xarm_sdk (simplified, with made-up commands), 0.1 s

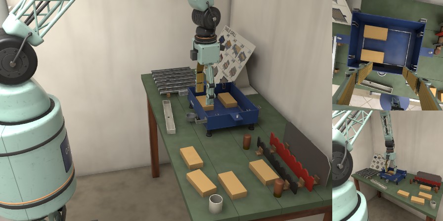R 705 266 146, 1 1 -100, 7 -100 -1, 115. Base. Camera 337 -987 795, 13 86 -49, 99 -17 -3
arm.set_servo_cartesian([704.7, 266.4, 145.7, -179.6, -0.9, 4.2])
arm.set_gripper_position(557)
base.move(0.0, 0.0, 0.0)

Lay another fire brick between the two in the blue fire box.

arm.set_servo_cartesian([681.8, 217.0, 143.8, -180.1, 0.0, 4.9])
base.move(0.0, -0.1, 0.0)
